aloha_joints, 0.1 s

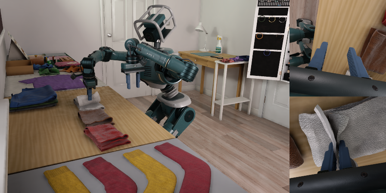R joints 103 -13 -103 45 107 -94 60, 519 73 866, -2 -13 -99, -6 -99 13, 7. L joints 116 70 -86 113 110 -113 -42, 360 327 980, -1 2 -100, 100 0 -1, 41. Torso joints 241. Base. Camera 928 1503 1337, -45 -84 -30, -88 47 1
[2.019, 1.223, -1.508, 1.978, 1.916, -1.972, -0.741, 0.37, 1.792, -0.228, -1.796, 0.791, 1.860, -1.649, 1.047, 0.06, 0.241, 0.000, 0.000, 0.000]

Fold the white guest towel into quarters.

[2.019, 1.224, -1.508, 1.978, 1.916, -1.972, -0.742, 0.37, 1.752, -0.296, -1.813, 0.701, 1.837, -1.647, 1.027, 0.04, 0.241, 0.000, 0.000, 0.000]
